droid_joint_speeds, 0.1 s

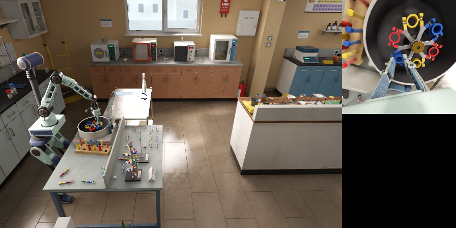R joints -2 24 8 115 -5 41 -21, 462 68 169, 1 0 -100, -56 83 0, 27. Torso joints 340. Base. Camera 1115 -1753 1351, 4 86 -51, 100 -4 1

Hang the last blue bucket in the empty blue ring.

[0.00, 0.00, 0.00, 0.00, 0.00, 0.00, 0.00, 0.71, 0.000, 0.000, 0.000, 0.00]
